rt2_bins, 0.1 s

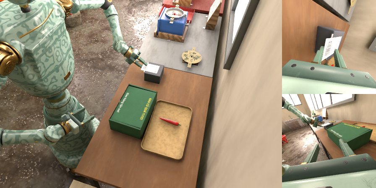R 344 -160 163, 40 90 -18, 91 -40 0, 66. L 486 368 87, 81 1 -58, 58 0 81, 34. Base. Camera 812 -713 1113, -20 62 -76, 95 31 1

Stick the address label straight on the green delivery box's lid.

0 128 128 128 128 128 128 103 128 128 130 128 128 128 178 128 128 128
